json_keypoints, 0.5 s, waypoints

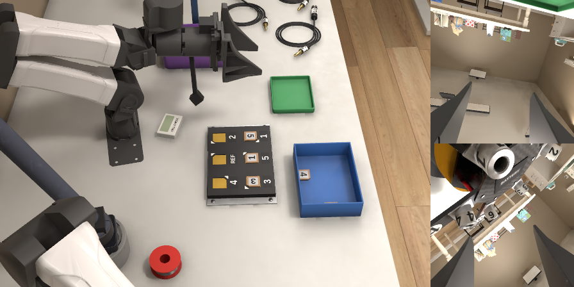R 275 -350 123, 84 34 -42, -8 85 53, 75. L 344 299 136, 99 -13 -8, 13 99 0, 73. Camera 131 -604 877, 9 68 -73, 98 -18 -4
{"right": {"points": [173.7, -391.6, 172.6, 278.6, -390.4, 97.5, 270.6, -310.1, 147.6]}, "left": {"points": [225.2, 314.2, 146.5, 349.8, 344.7, 136.2, 337.6, 252.4, 136.5]}}

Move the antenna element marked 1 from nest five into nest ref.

{"left": {"points": [223.5, 255.8, 181.7, 336.0, 271.6, 130.2, 326.0, 204.4, 132.6]}}
